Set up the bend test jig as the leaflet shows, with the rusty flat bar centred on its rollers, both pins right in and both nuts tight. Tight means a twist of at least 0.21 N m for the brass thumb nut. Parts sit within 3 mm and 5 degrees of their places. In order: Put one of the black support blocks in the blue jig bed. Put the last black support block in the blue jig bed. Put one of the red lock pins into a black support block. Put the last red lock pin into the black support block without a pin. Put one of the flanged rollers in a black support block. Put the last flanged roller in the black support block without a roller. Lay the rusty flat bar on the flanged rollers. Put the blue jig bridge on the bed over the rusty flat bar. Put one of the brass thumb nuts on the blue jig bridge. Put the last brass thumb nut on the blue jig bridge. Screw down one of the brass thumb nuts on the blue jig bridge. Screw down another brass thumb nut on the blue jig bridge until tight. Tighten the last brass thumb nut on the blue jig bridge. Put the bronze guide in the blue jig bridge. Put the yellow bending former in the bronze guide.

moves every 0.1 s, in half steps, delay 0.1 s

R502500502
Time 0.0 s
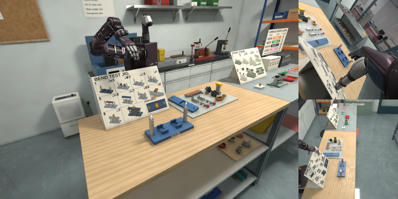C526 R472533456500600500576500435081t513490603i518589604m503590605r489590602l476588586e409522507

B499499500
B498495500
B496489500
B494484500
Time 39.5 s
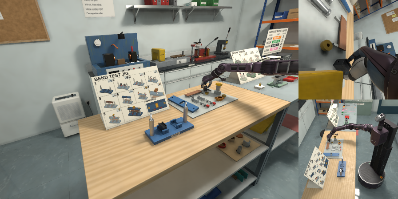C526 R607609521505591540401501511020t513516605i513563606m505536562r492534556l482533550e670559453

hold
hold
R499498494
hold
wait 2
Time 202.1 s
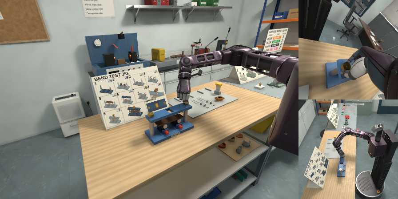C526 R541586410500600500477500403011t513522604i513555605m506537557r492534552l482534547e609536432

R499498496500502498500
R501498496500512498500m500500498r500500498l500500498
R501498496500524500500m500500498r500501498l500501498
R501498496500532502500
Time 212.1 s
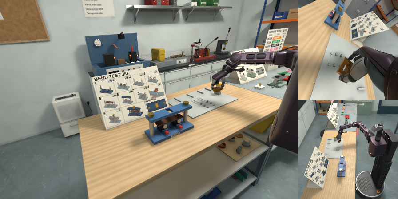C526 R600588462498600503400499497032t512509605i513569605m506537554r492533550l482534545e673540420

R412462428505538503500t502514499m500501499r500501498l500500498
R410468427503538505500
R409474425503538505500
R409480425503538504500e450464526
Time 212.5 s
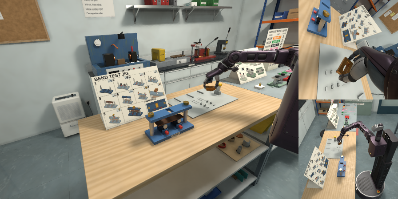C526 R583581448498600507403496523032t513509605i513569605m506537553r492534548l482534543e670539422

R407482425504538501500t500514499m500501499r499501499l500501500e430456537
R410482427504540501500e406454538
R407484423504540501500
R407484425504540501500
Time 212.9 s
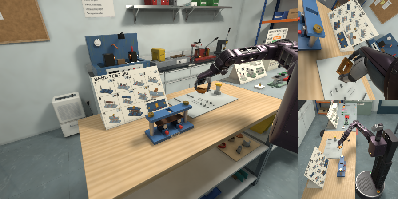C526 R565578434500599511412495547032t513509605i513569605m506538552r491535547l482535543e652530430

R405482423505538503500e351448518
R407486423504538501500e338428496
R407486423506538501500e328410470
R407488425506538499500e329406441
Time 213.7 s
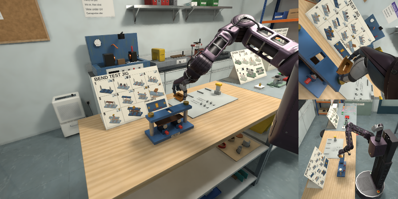C526 R528575406508598516447491584032t513509605i513569605m506538552r491535547l482535543e589502411

R433512442502514500500e415488411
R457524462
R480530480500502502500e469528488
R494522493e487524505
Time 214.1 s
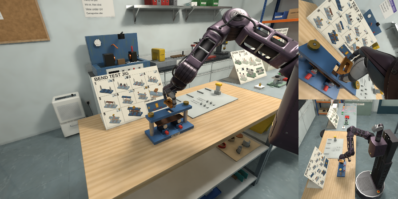C526 R518579398509598516453490587032t513509605i513569605m506538552r491535547l482535543e576502399

hold
hold
hold
hold
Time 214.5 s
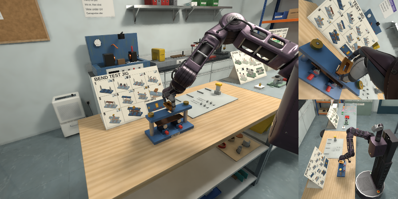C526 R518580398508598516453489587032t513509605i513569605m506538552r491535547l482535543e576504400

R500506500500498498500
R502512500497498496500
R502512500
R502506500
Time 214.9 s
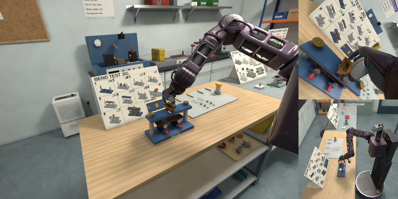C526 R518582398510598515452491587032t513509605i513569605m506538552r491535547l482535543e575505401

R500502498
R499500494
R498498492
R498498492e499508504
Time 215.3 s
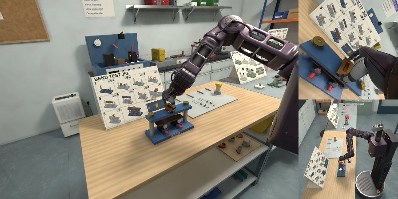C526 R518583398510598515452491587032t513509605i513569605m506538552r491535547l482535543e575506400

R501498494
R501500496
R502502498498500502500
R502504498495500503500e505496503
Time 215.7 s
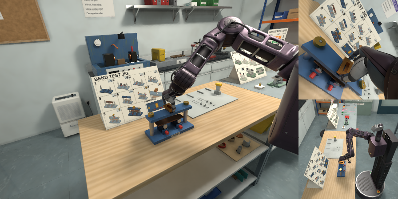C526 R518583397509598515452491587032t512509605i513570605m506538552r491535547l482535543e575507401

R502506502489498506500e513496512
R505508503483498508500
R505508505482500510500
R503508505484500509500
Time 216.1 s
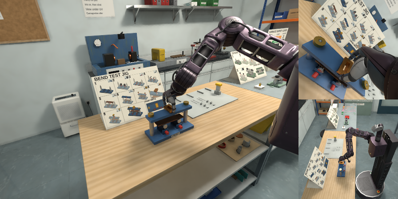C526 R519585398505600505451498587032t512509605i513570605m506538552r491535547l482535543e579507405

R503506504487500507500
R502506502493500504500
hold
hold
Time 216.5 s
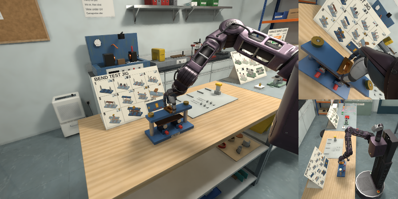C526 R519586399501600499452501587032t513509605i513570605m506538552r491535547l482535543e581509409

hold
R500500498t500506500i500493500r500501500
Rt501500500i500500501r500500499
Rt500498500i500502500r500499500
Rt500496500i500504500r500499500
Rt500494500i500507500m500499502r500500501l500500501
R502498498t500494500i500506500m500498506r500500503l500500503
R504480499t500497500i500503500m500498506r500499506l500499503
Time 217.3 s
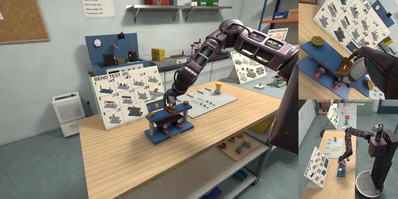C526 R519586399501600499452501587040t513504605i512576606m506538553r492535548l482535543e581509409

R509462506t500502500i500497500m500499508r500499507l501498506
R530458527i500496500
R553466550i500496500e568472533
R571478569t500502500i500496500e587478546
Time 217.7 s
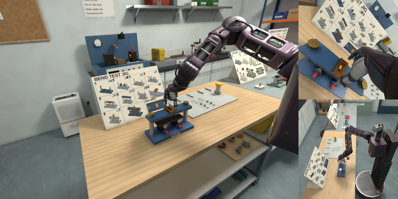C526 R522580402501600499451501587039t513504605i513574606m506536562r492533555l482533549e589504412

R581488577500498500500e597488547
R584496581t500502500e604498548
R584500581500498500500e607506544
R584502581t500502500e611524545
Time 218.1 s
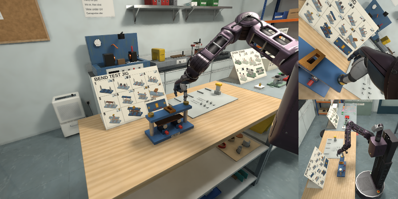C526 R538578418501600499451501587035t513506605i513571606m506536562r492534555l482533550e609503421

R583504579t500499500i500501500e617544545
R586506580t500502500i500496500m500500499e623560540
R584508581502498500500i500499500m500501500e620560527
R584508583i500497500e615562515
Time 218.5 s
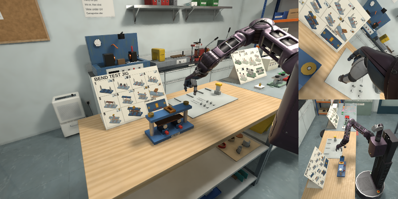C526 R555579434500600499450501587033t512507605i513570606m506536562r492534555l482533550e633513429

R584508581i500502500e611566506
R584508581e605568497
R584508581
R584506581500498500500
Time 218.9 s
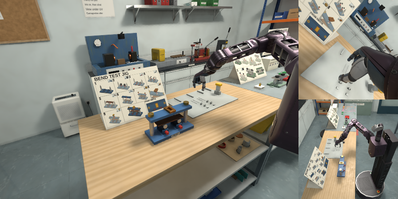C526 R572581451500600499449501586033t513508605i513571606m506537562r492534555l482533550e653526429

R581506579
R584508581
R584508581502500500500
R584510583
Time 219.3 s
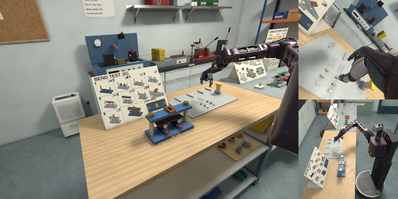C526 R589583467500600499448501586033t513508605i513571606m506537562r492534555l482533550e666533424

R582510583502498500500
R584512583
R584514581
R581518579
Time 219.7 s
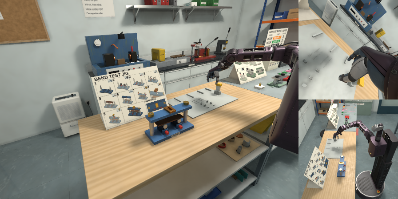C526 R606585484500600499447501585033t513508605i513571606m506537562r492534555l482533550e670537422

R577522578502498500500
R567532568
R554540552
R530544529
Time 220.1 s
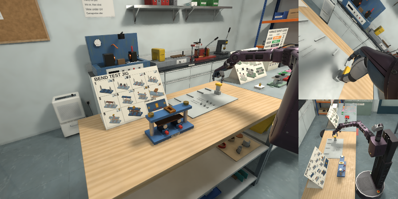C526 R620591499500600499447501585033t513508605i513571606m506537562r492534555l482533550e668538423

R512542510
R500526500
R499510496
hold
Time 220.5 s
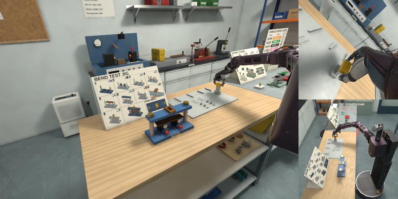C526 R623598501500600500447500585033t513508605i513571606m506537562r492534555l482533550e667539424

hold
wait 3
R497498496
hold
R498498498
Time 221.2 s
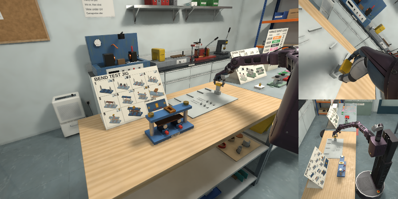C526 R623598501500600500447500585033t513508605i513571606m506537562r492534555l482533550e667539424

hold
hold
hold
R499496496500502500500
R499494494502504500500t500503500i500496500
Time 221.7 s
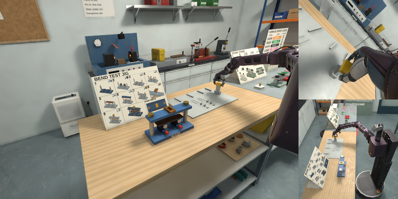C526 R623598501500600500447500585033t513508605i513571606m506537562r492534555l482533550e667539424

hold
R499496496500502500500i500496500
Rt500503500i500495500
Rt500504500i500495500
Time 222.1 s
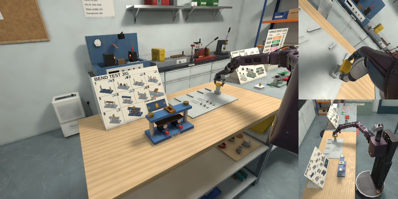C526 R623597501500600500449500586028t513511605i513566606m506537562r492534555l482533550e667539424

Ri500494500
Rt500504500i500496500
Rt500502499i500496499
Rt500509498i501490498m500499498r500500499l500500499
Rt501515497i502484496m500500497r500500497l500500498
Rt501517497i502483496
Rt501517497i502482496m500500497l501500498
